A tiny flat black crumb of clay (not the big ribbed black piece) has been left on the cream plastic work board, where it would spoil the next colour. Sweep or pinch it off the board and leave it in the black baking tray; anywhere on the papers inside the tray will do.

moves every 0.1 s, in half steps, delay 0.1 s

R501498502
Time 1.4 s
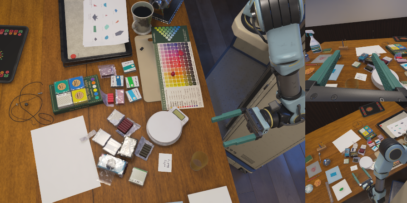C563 R562694330404506473474519595080e584616381

R487502506503498497500
R468506512506494493500
R443512524512490488500
R424518535517484484500
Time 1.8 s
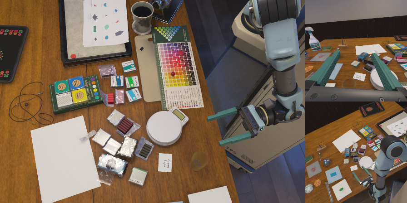C563 R555696332406512469471516594080e581613387

R414520543519482478500e448450589
R413522551520482477500e452450601
R415524559522482477500e465450606
R419524563520480477500e477452605
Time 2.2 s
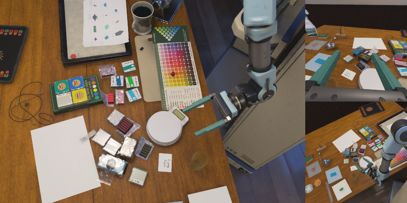C563 R536701342414532461461507592080e571602406

R424522570520480477500e484454604
R431524575522480477500e493460600
R435524580522480477500e500466597
R441526584520482477500
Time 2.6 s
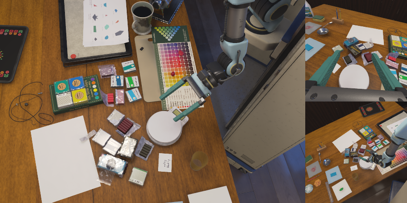C563 R520706358427551455448500585080e568594428

R446526588520482477500
R452524592520480476460e498486587
R459524598521480475460e489496597
R464526600522482477460e483504598
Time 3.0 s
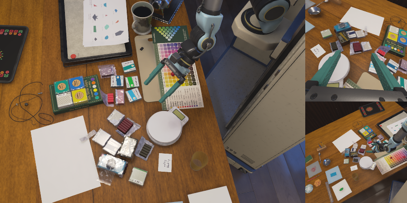C563 R509712377443570456436497577068e567591447

R469526600520482477464e486508585
R474526602520480477500e494506564
R479526604520480477500
R483528607520482477500
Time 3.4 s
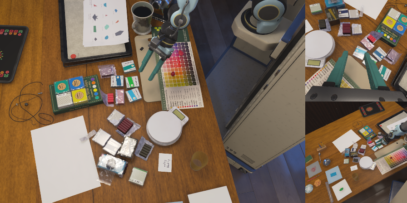C563 R503718399462584462425496567032e566592461

R487528607520482477500e500498480
R492530607520482477500e495502460
R494530604517484484500e488508468
R495532605512490488500e480512489
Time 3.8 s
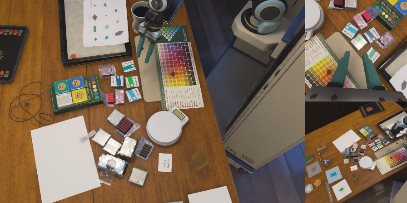C563 R500725422479593470417499556032e564593457

R496536603507496492500e474516510
R496540598504498498500e472522530
R499544590
R502542576
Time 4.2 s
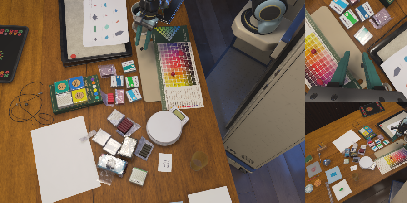C563 R499733444482595473416500554032e558597463

R503536554
R501526535
R501516517
R501506506
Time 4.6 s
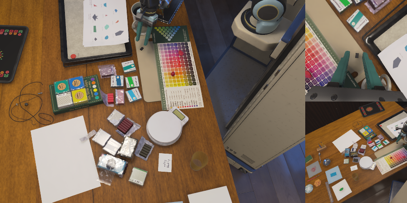C563 R499739452482595473416500554032e555601470

hold
hold
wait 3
R502496499
hold
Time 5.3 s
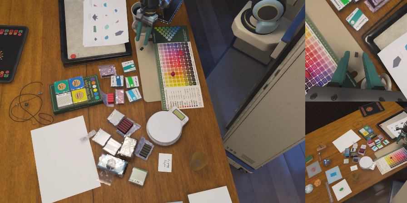C563 R499740452482595473416500554032e555601470

R502498499
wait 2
R501512502
R500526504
R499538507
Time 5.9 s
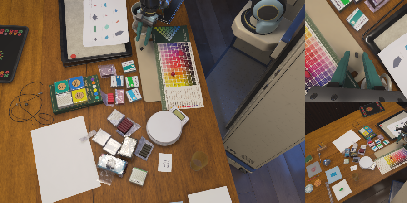C563 R499741452483595473416500554032e553603472

R499542507500502500500
R500540504
R500532500
R500524500
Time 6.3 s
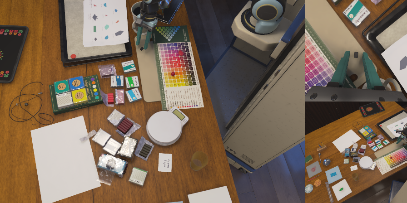C563 R499750453483595473416500555032e548609476

R500516500
hold
hold
hold
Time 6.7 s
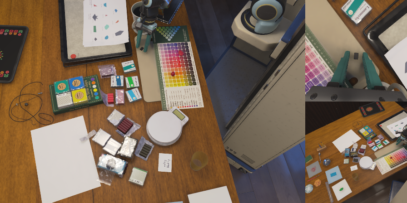C563 R499753453482595473416500555032e547611478

R500498500500500500477
hold
hold
hold
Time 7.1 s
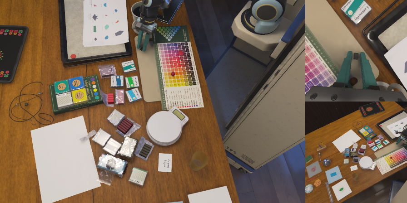C563 R499753453482595473416500555010e546611477

hold
hold
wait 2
R500484500
R497466499
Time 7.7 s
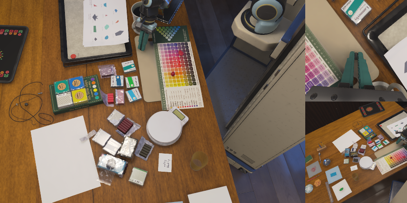C563 R499752453482595473416500555008e547610477

R488450499
R479444498
R474454496
R476472496
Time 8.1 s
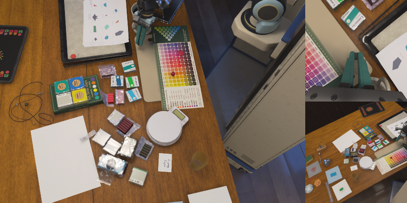C563 R495742453482595473416500555008e551604469

R483488497
hold
R500498500
hold
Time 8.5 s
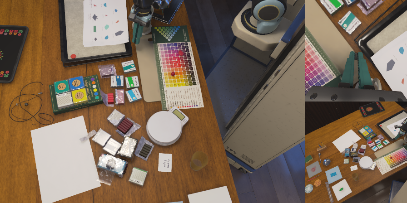C563 R493740452482595473416500555008e551604468

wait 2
R484496499498504501500
R465492496498508501500
R447490494500512500500
R429490495500516500500
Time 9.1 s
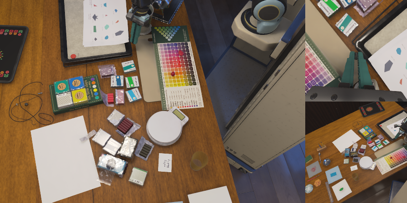C563 R488739452481594473419500558008e549605465

R413492493499520503500
R404494493499522503500
R399496491499524503500
R399502491499524503500
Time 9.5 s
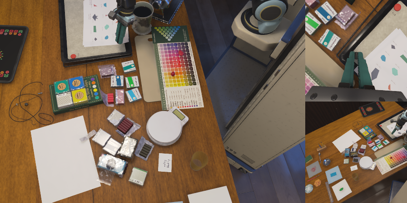C563 R469738450477594475428500569008e542612457

R399508491497522503500e457554478
R404516491497522503500e456560481
R417528496499522503500e458562480
R436540494499518503500
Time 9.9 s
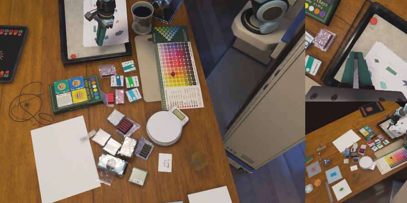C563 R447741448472593478441501581008e532625451

R457544498500512504500
R478544499499506503500
R491534500501502502500
R498522501
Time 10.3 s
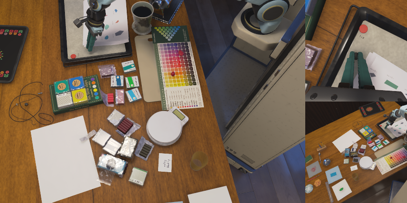C563 R439750447469593480447501585008e527634450

R502510499
hold
hold
R502500499500500500516
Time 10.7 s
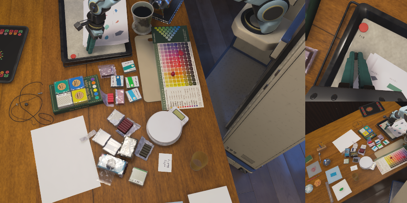C563 R439752447469593480447500585008e527635450

hold
hold
hold
R503488501
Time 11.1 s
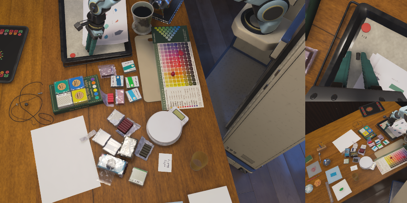C563 R439752447469593480447500585024e527635450

R503472501
R503448501
R506428504
R510420507500500500540
